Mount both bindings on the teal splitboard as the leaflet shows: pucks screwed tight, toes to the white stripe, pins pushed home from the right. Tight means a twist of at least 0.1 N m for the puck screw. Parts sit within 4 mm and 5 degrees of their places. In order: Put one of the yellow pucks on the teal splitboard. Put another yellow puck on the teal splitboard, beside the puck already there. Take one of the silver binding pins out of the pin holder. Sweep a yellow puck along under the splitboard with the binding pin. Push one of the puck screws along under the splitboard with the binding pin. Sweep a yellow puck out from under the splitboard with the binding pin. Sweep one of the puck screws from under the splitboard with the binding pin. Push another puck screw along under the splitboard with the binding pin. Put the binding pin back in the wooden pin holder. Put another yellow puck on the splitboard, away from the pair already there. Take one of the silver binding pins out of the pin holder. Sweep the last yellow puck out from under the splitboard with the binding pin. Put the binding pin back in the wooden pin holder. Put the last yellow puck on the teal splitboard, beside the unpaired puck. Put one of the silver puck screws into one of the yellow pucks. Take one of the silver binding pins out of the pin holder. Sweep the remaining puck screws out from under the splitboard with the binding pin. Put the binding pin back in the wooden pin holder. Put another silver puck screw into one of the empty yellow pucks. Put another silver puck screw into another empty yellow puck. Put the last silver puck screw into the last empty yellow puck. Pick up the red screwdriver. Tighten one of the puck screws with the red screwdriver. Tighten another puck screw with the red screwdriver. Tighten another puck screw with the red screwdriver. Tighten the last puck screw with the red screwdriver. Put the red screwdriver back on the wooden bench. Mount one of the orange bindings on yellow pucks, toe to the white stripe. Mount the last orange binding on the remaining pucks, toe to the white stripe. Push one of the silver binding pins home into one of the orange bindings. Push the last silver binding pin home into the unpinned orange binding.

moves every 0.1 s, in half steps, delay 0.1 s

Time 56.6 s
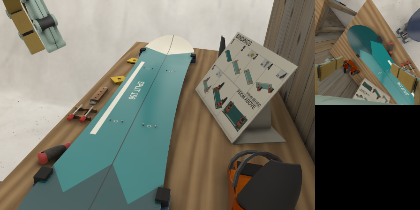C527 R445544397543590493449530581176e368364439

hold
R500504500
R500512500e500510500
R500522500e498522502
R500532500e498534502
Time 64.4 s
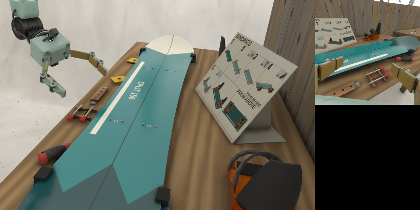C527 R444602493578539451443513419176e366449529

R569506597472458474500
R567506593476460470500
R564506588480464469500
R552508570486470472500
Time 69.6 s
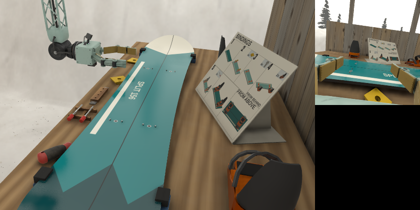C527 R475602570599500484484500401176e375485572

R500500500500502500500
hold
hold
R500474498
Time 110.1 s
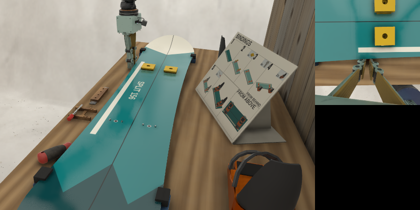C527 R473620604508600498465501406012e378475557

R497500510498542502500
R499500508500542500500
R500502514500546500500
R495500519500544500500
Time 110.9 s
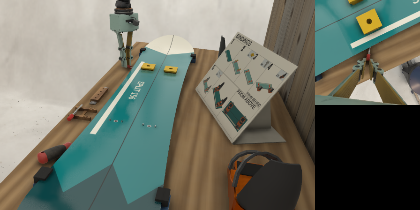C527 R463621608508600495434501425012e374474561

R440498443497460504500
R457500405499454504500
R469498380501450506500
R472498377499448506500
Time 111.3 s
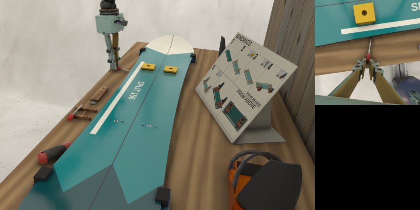C527 R451621593510599497461502408012e366460554

R478498375495448503500
R487500383496452501500
R515500423496470501500
R543500466
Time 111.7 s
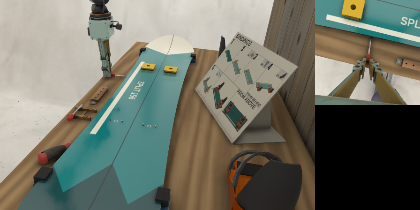C527 R447620568510600501496502400012e365451538

R560502491
R562502493
R560500491500500498500
R556500490
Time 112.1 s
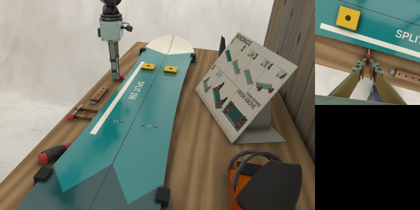C527 R461620565507600499498499400012e373457535

R535500493
hold
hold
hold
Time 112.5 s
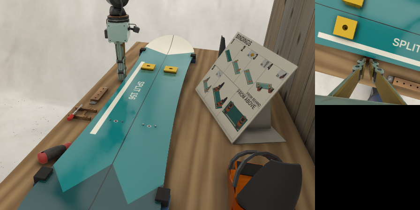C527 R465620564508600500498500400012e375459534

hold
hold
R508500499
R514500500
R512500512500496500500
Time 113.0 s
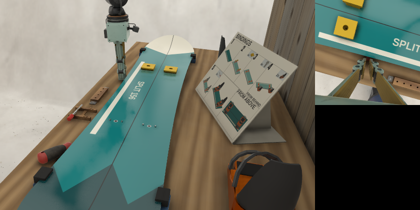C527 R466620564509600500498500400012e375459534

R506500525500492500500
R503500533498492498500
R505500533500492498500
R505500533500492498500
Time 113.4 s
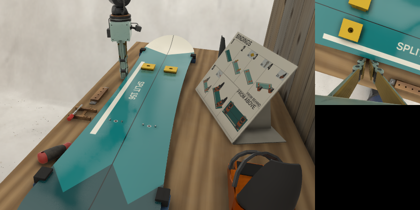C527 R468620569508600500502499400012e375461536

R503502533502490500500
R501502533502490500500
R504498531502492500500
R505498533502492500500
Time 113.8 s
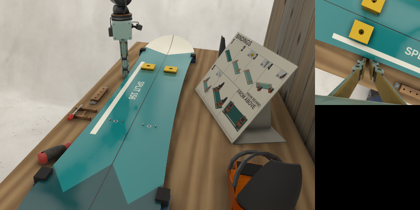C527 R468621576509600500509500400012e376463540

R505500533500492500500
R504500531500490498500
R502500529500488498500
R502500527502484500500
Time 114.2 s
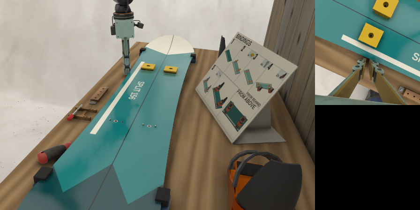C527 R469620582508600501515500401012e376465543

R502502527502484500500
R502500525502484500500
R502500525500484498500
R502500525500484500500
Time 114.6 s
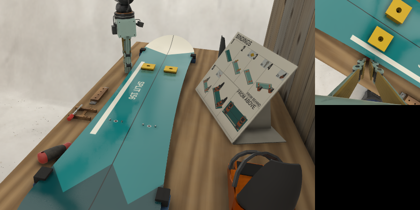C527 R470620588508600502526500404012e376466546

R502500527500484500500
R502500527500484500500
R502500525502484498500
R502500525502484498500
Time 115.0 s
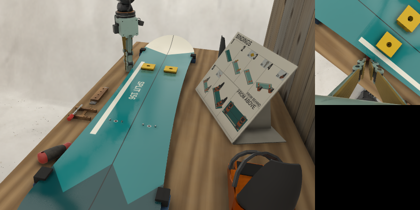C527 R470620594508600503538500407012e377468549

R503500523502482500500
R502500516500476500500
R501500508500468500500
R500498502500464500500
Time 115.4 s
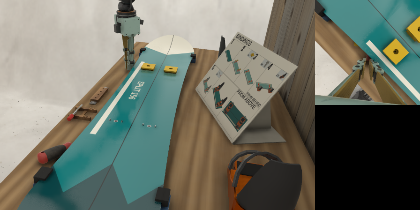C527 R471620598507600504554500416012e377470551

R500500500500462500500
R500502502500462500500
R501500504500464500500
R503500507500464500500
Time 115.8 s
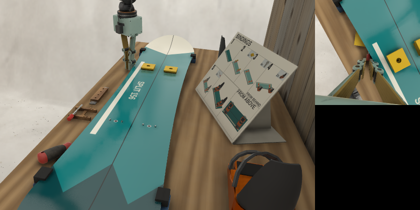C527 R471620599506600506573500432012e378470550

R503498507500464500500
R504500511502464500500
R506500513502466500500
R498500514500472500500
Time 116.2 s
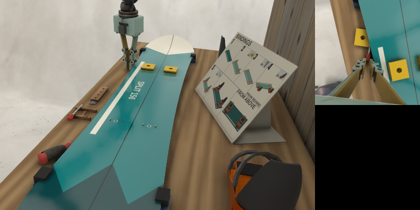C527 R471620600503600507590500456012e379472550

R491502517500480498500
R490502515
R492500503500498500500
R496484499
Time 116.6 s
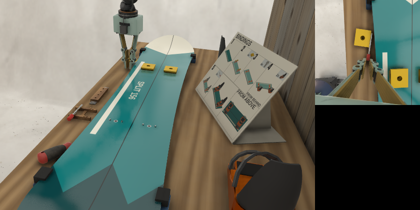C527 R469621603503600507594499467012e378472552

R499470496
R494454485
R488448470
R482454447500498502500
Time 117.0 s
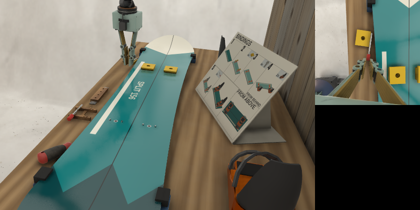C527 R468615601503600508594500467012e376468550

R476470430
R474486427
R477496438
R487500464
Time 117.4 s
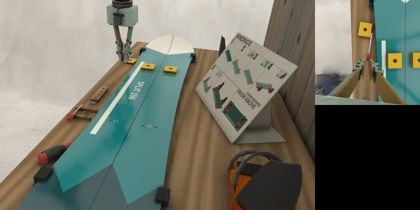C527 R463608587504600509595500468012e370457539

hold
hold
hold
hold
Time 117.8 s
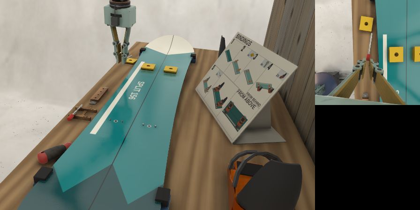C527 R462608584502600508595500468012e371457539

R489498476500516500500
R477498450500532500500
R462496426500546500500
R456496413500556502500
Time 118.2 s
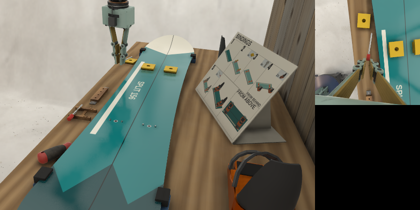C527 R460608579503600507590500457012e369454536

R451496406497560504500
R450494402497562504500
R452496404495562503500
R452496402495562505500
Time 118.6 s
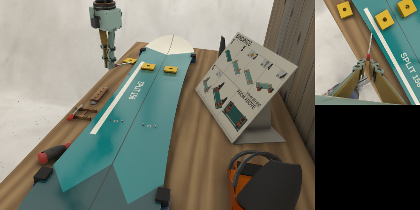C527 R450607559506600507564501423012e361444526

R452498404495562505500
R450496402497562506500
R450496404497562506500
R453500406495560505500
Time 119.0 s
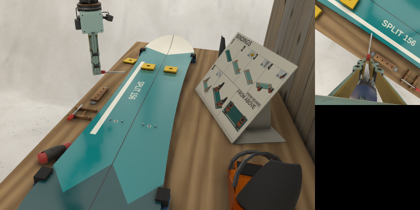C527 R439606539507600503522502403012e355436516

R464516426495548505500
R473534448495534503500
R488552474495518503500
R497554492
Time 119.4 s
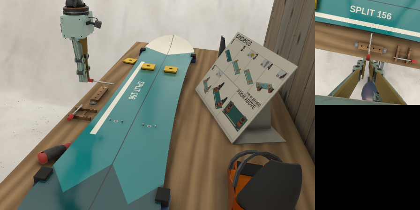C527 R431610523506600501487502401012e353434509

R502540500
R500520502
R500506502
R500502500
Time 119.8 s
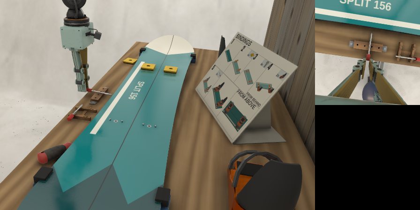C527 R431618522504600499484500401012e359438510

hold
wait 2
R502500500
R510500498
R519500495
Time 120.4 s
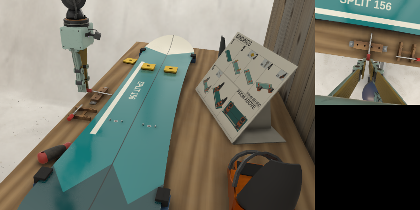C527 R431618522505600499484500401012e359439510

R525500494500498500500
R527500494
R525500494500496498500
R525500492
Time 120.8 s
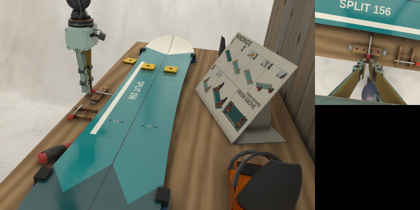C527 R436618520504600499485500401012e361440509

R524500491500496498500
R525500492500496498500
R525500492498494498500
R524502489498494498500
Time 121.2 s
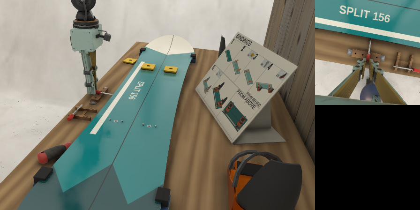C527 R441618519505600500488500401012e364442508

R524504487500494500500
R526502488502492502500
R526502486501492506500
R526502486499492506500
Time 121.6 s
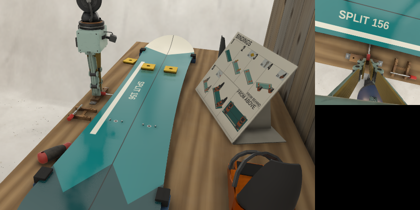C527 R446619516504600500493500400012e367444506

R526502486499490504500
R524502485500490500500
R525502483501490496500
R522504487501490496500
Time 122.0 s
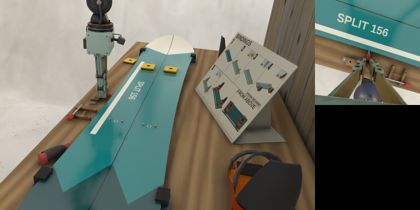C527 R452619513500600500500500400012e371448504

R516502502500494502500
R508500517499496508500
R504500517497488506500
R503498508498480502500
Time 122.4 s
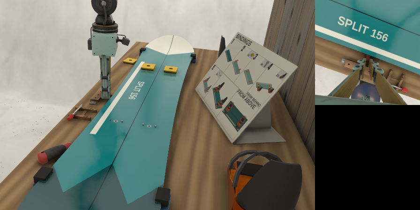C527 R455619513498600501505501400012e374451504

R498500512500484500500
R497500522
R496500530
R495500532
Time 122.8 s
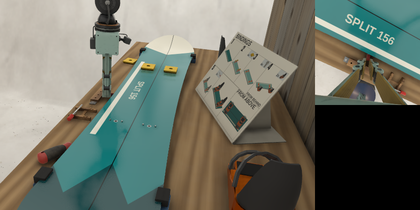C527 R455619517498600499515500401012e374451507

R496500530
R496500530502500500500
R496500530
R496500530
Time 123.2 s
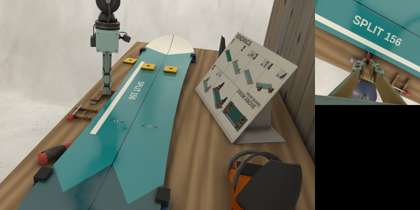C527 R454619523498600499515499401012e374451510

R496500530
R496500530
R496498530502500502500
R496496530501500504500
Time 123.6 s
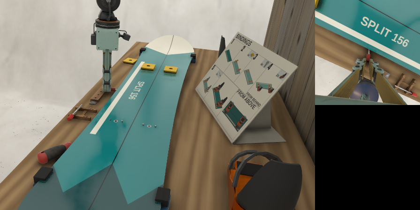C527 R453619529497600499515500401012e373452514

R499496518
R501498506500500502500
hold
hold
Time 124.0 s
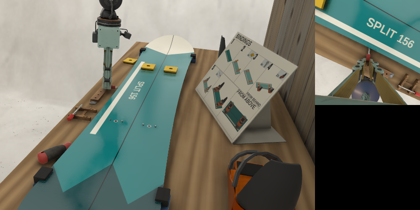C527 R453618533495600499515500401012e373452516

hold
hold
hold
R498500512
